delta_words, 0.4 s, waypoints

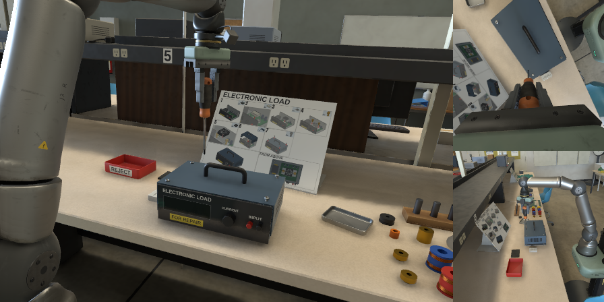R -45 102 768, 0 100 0, -73 1 -68, 31. Base. Camera 388, 2 30 95, 100 -6 0

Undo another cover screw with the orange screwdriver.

R left 32 away 10 cw 45 close 10 B500500500
